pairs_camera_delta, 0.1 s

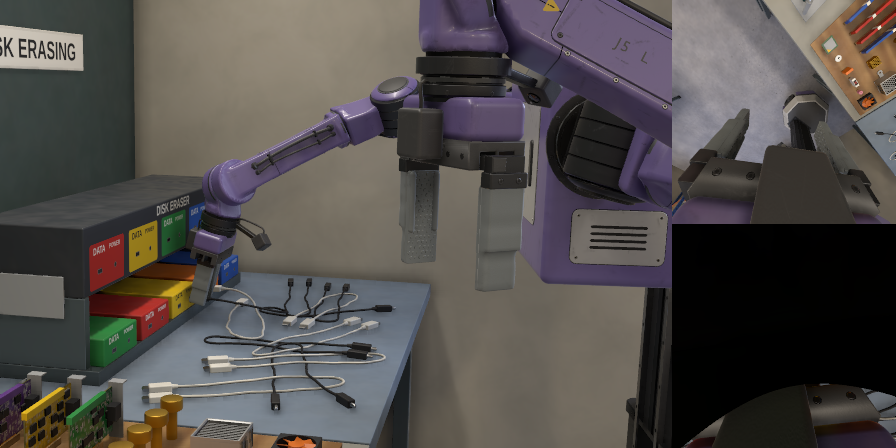R -242 128 1611, -26 94 19, 18 -15 97, 23. L 90 27 684, -2 99 16, -44 -15 89, 94. Base. Camera 1292, 2 -99 -16

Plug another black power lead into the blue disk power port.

R: position x=-1 y=+1 z=+1 | L: position x=-1 y=+0 z=+1 | base forward=+0 left=+0 turn_left=+0.0
